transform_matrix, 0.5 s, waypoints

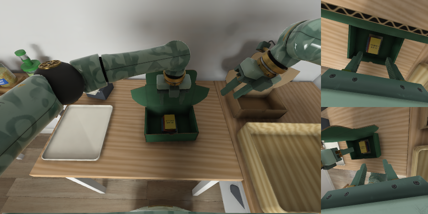R 453 -234 283, 13 37 -92, 8 -93 -36, 45. L 495 -43 195, 6 0 -100, 3 -100 0, 64. Base. Head 0 52. Camera 122 0 629, 62 0 -78, 0 -100 0
right matrix: 0.989 0.078 0.128 0.453 0.025 -0.928 0.372 -0.234 0.148 -0.365 -0.919 0.283; gripper: 0.045
left matrix: 0.998 0.034 0.057 0.495 0.034 -0.999 0.002 -0.043 0.057 0.000 -0.998 0.195; gripper: 0.064
base: 0.000 0.000 0.000
head: 0.000 0.902

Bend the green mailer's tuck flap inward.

right matrix: 0.990 0.076 0.120 0.453 0.026 -0.928 0.372 -0.234 0.139 -0.365 -0.921 0.300
left matrix: 0.998 0.033 0.058 0.495 0.033 -0.999 0.002 -0.044 0.058 0.000 -0.998 0.212
head: -0.002 0.902
